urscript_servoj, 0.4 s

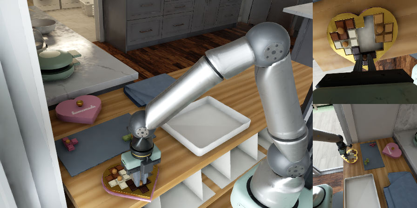R joints 41 20 2 117 0 43 61, 382 -275 35, 0 1 -100, -99 17 0, 13. Torso joints 464. Base. Camera 741 166 695, -57 -62 -54, -76 64 6
servoj([0.7073, 0.3555, 0.0311, 2.0410, -0.0064, 0.7462, 1.0651])
rq_move(224)
set_torso([0.464])
set_base([0.000, 0.000, 0.0000])

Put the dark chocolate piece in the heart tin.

rq_move(189)
set_base([0.000, 0.000, 0.0001])
